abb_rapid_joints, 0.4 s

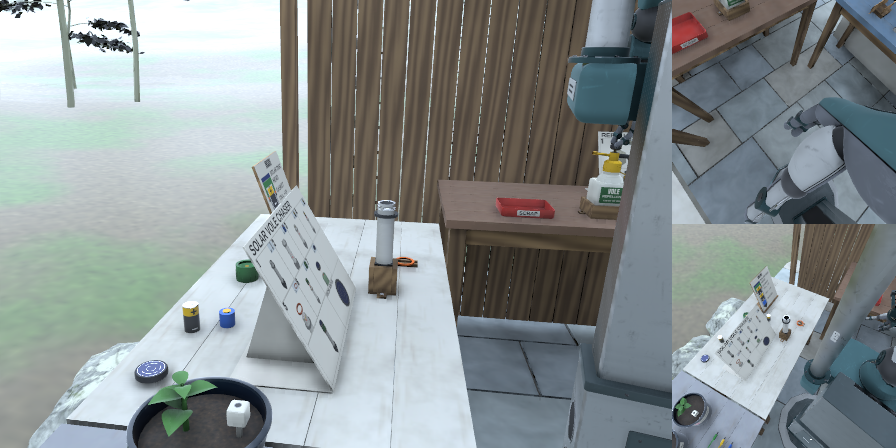R joints -11 22 141 0 76, 424 106 413, -1 59 -81, 50 -69 -52, 96, tips 15 -12 123, 21 106 124, 4 106 125. Torso joints 980. Base. Camera -887 254 561, 89 33 -31, 36 -93 1
MoveAbsJ [-10.8,22.3,140.9,-0.4,76.2], vmax, fine, tool0;
g_MoveTo 96.0;
Set_thumb [15.0,-12.0,123.1];
Set_index [21.2,105.7,124.2];
Set_middle [4.1,106.3,125.3];
Set_torso [980.3];
Set_base [0.0,0.0,0.0];

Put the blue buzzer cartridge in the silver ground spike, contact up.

MoveAbsJ [-11.0,22.3,140.9,-0.4,76.4], vmax, fine, tool0;
Set_thumb [15.0,-11.9,123.1];
Set_index [21.2,105.6,124.3];
Set_middle [4.0,106.2,125.3];
Set_base [50.9,3.9,9.2];
